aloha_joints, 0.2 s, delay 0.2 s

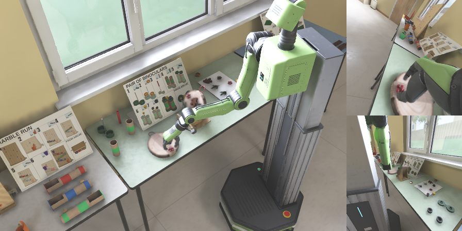R joints 8 0 83 -52 -3, 543 -157 56, 5 -4 -100, 100 5 5, 23, tips 15 21 125, 15 75 125, 7 43 74, -10 40 65. Torso joints 780. Base. Camera 812 1014 1480, -17 -69 -70, -95 30 -6
[0.139, 0.001, 1.453, -0.899, -0.060, 0.24, 0.015, 0.021, 0.125, 0.015, 0.075, 0.125, 0.007, 0.043, 0.074, -0.010, 0.040, 0.065, 0.780, 0.000, 0.000, 0.000]

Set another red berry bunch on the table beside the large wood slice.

[-0.247, 0.058, 1.852, -0.605, -0.017, 0.22, 0.015, 0.021, 0.125, 0.015, 0.073, 0.126, 0.007, 0.044, 0.074, -0.010, 0.040, 0.066, 0.780, 0.000, 0.000, 0.000]
